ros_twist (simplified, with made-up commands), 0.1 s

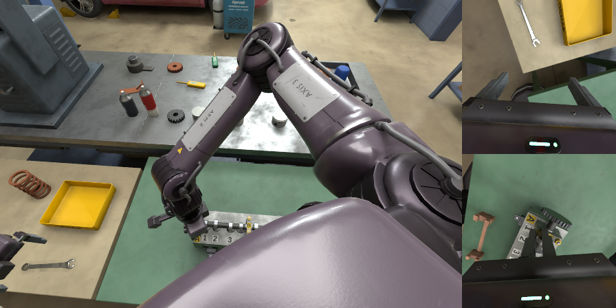R 337 -75 140, 0 0 -100, 99 -14 0, 10. L 505 340 185, 17 -1 -98, 49 -87 9, 110. Base. Head -36 54. Camera 115 -42 793, 47 -35 -81, -59 -81 0

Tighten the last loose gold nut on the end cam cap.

right_twist: {linear: {x: 0.000, y: 0.000, z: 0.000}, angular: {x: 0.00, y: 0.00, z: 0.00}}
right_gripper: {position: 0.000}
left_twist: {linear: {x: 0.000, y: 0.000, z: 0.000}, angular: {x: 0.00, y: 0.00, z: 0.00}}
left_gripper: {position: 0.110}
cmd_vel: {linear: {x: 0.000, y: 0.000}, angular: {z: 0.00}}
head: {pan: 0.00, tilt: 0.00}
